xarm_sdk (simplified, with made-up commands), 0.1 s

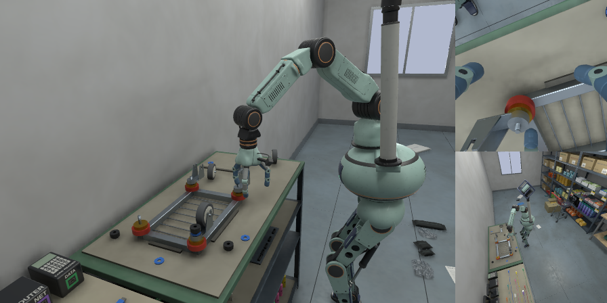R 363 461 115, 0 -1 -100, 79 61 -1, 106, tips 0 -65 147, 52 30 147, -51 29 146. Base. Camera 23 1389 607, 39 -86 -34, -92 -40 -4
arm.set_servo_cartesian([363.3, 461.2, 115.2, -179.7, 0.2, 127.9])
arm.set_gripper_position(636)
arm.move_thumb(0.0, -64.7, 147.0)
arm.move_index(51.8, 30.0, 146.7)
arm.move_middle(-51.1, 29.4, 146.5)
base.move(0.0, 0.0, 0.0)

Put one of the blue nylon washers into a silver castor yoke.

arm.set_servo_cartesian([333.4, 484.7, 89.2, -179.6, -0.1, 128.0])
arm.set_gripper_position(524)
arm.move_thumb(0.0, -57.7, 147.0)
arm.move_index(41.8, 24.0, 146.7)
arm.move_middle(-40.1, 23.4, 146.5)
base.move(0.1, 0.2, 0.0)
